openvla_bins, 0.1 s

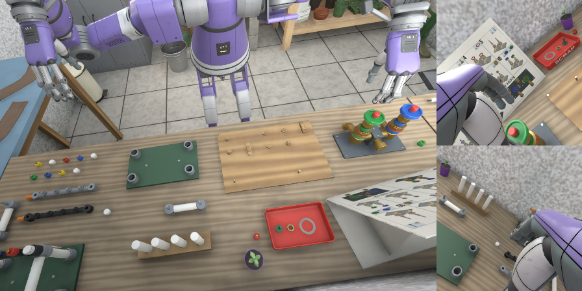R -391 -175 559, 10 52 85, 14 84 -53, 96, tips 15 -12 123, 21 106 124, 4 106 125, -13 107 122. L 420 -152 558, 10 53 84, 4 -85 52, 60, tips 15 -9 124, 24 -84 126, 6 -84 126, -10 -40 66. Base. Camera 663, -9 -52 -85

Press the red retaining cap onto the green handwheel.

128 128 128 128 128 128 255 128 128 128 128 128 128 128 128 128 128 128 128 120 116 130 128 128 128 160 128 128 128 128 128 128 128 128 128 128 128 128 128 128 128
